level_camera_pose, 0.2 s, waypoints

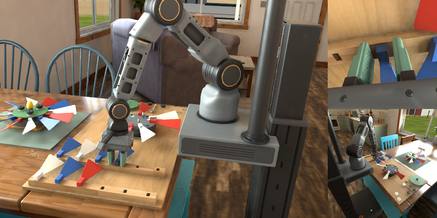R -135 543 940, -1 100 -3, -98 -1 18, 29. Base. Camera 1353, 1 35 94, 100 -4 0
R466636485499600497402499518029 B500500500

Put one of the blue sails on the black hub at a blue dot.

R466636485499600497402499518002
